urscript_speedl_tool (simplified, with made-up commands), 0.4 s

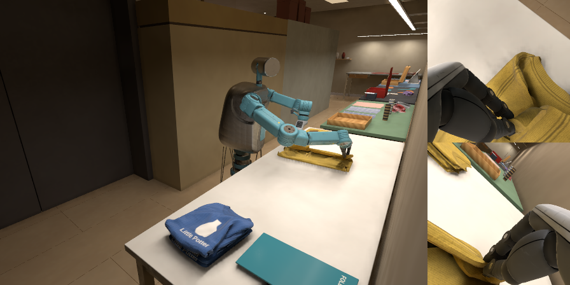R 761 564 1327, 24 94 24, 65 -34 67, 0, tips 15 39 125, 22 48 125, 5 47 126. L 518 523 1450, 20 94 27, 56 -34 75, 0, tips 15 -37 125, 22 -50 126, 3 -46 123. Base. Camera 1413, 0 34 94, 100 1 0

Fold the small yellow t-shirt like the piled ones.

right: speedl(in_tool([-0.005, -0.039, 0.021, -0.13, 0.02, -0.03]), a=5)
right: rq_move(254)
right: set_thumb([0.000, 0.000, 0.000])
right: set_index([0.000, 0.000, 0.000])
right: set_middle([0.000, 0.000, 0.000])
left: speedl(in_tool([0.001, -0.087, 0.046, -0.13, -0.01, 0.02]), a=5)
left: rq_move(254)
left: set_thumb([0.000, 0.000, 0.000])
left: set_index([0.000, 0.000, 0.000])
left: set_middle([0.000, 0.000, 0.000])
set_base([0.000, 0.000, 0.000])
